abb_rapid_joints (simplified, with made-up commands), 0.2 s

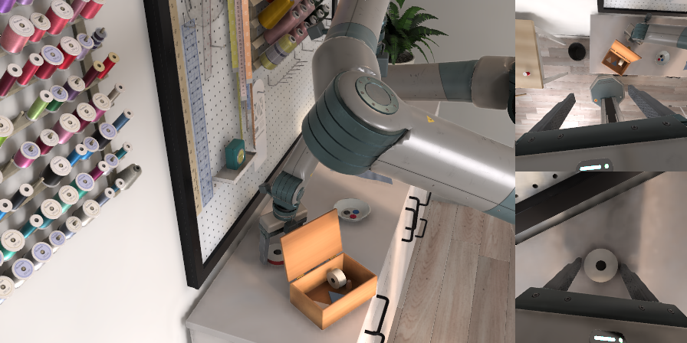R joints 80 27 -121 84 -110 58 115, 654 -219 21, 15 -15 -98, -71 -71 0, 94. L joints 118 22 -80 111 122 -98 94, 440 39 561, 0 0 -100, 0 -100 0, 128. Torso joints 824. Camera 408 967 1059, 20 -82 -53, -98 -21 -5
T_ROB_R: MoveAbsJ [80.3,26.5,-121.0,84.3,-110.3,58.5,115.0], v10, fine, tool0;
T_ROB_R: g_MoveTo 93.6;
T_ROB_L: MoveAbsJ [117.9,22.2,-80.2,111.4,121.7,-98.3,93.9], v10, fine, tool0;
T_ROB_L: g_MoveTo 128.0;
Set_torso [824.1];

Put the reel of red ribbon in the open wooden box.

T_ROB_R: MoveAbsJ [80.1,26.3,-121.0,83.7,-110.1,58.3,114.6], v20, fine, tool0;
T_ROB_R: g_MoveTo 90.6;
